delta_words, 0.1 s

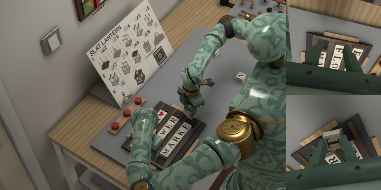R 119 1381 1076, 0 100 0, 58 0 -82, 33. L -54 1336 846, 0 100 1, -81 0 59, 44. Base. Camera 1457, -4 76 64, 100 5 0

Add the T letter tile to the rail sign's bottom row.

R right 5 down 4 near 17 ccw 15 close 33 L right 0
